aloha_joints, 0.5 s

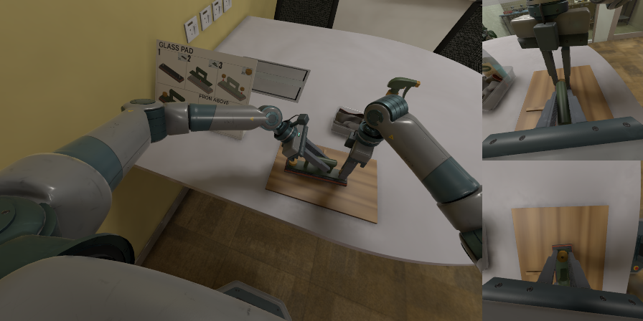R joints 54 24 -56 91 -124 106 151, 635 -142 53, 0 0 -100, -99 15 0, 27. L joints 62 28 -83 88 -78 36 -46, 630 -74 70, 6 -82 -57, -100 -8 0, 24. Torso joints 695. Base. Head 22 53. Camera 126 28 662, 56 22 -80, 37 -93 0
[1.079, 0.485, -1.450, 1.534, -1.364, 0.632, -0.804, 0.19, 0.945, 0.413, -0.969, 1.590, -2.161, 1.843, 2.634, 0.21, 0.695, 0.000, 0.000, 0.000, 0.379, 0.920]

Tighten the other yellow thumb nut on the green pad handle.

[1.079, 0.485, -1.450, 1.536, -1.365, 0.632, -0.807, 0.00, 1.020, 0.453, -1.096, 1.588, -2.070, 1.760, 2.136, 0.32, 0.695, 0.000, 0.000, 0.000, 0.379, 0.920]
